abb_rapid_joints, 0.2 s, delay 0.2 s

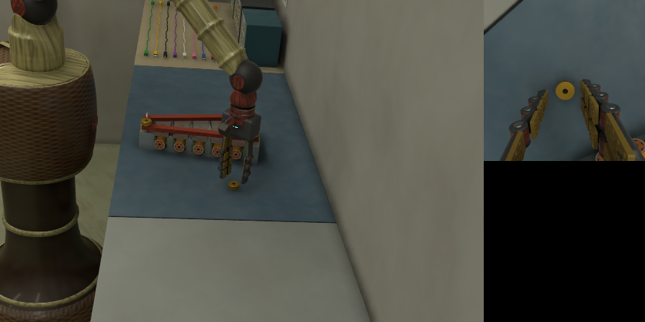R joints 28 41 26 64 0 50 -91, 665 -333 54, 0 0 -100, -89 45 0, 45. Torso joints 280. Base. Camera 657 -1738 935, 1 86 -51, 99 4 10
MoveAbsJ [27.8,40.9,25.7,63.5,0.2,49.8,-91.3], vmax, fine, tool0;
g_MoveTo 45.3;
Set_torso [279.9];
Set_base [0.0,0.0,0.0];

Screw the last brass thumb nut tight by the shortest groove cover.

MoveAbsJ [27.8,42.0,26.3,63.3,0.2,48.4,-91.2], vmax, fine, tool0;
Set_base [0.0,0.2,0.0];
